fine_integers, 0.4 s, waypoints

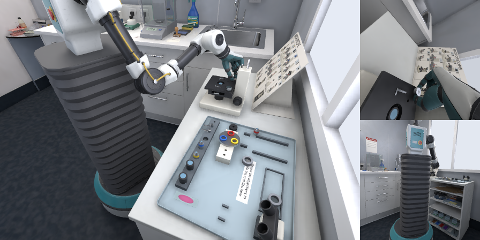R 485 -414 955, 6 -41 -91, 99 14 0, 7, tips 15 30 124, 16 61 125, 6 43 71, -10 40 63, -21 39 56. Base. Camera -227 -880 1382, 48 60 -65, 77 -64 -3
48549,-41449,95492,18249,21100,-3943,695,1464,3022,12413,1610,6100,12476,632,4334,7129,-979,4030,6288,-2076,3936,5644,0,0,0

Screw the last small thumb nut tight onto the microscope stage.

48732,-41529,95548,26671,11747,-5878,0,1740,4654,11931,1831,4588,11940,634,4344,6715,-975,4030,5876,-2060,3955,5354,13,19,1
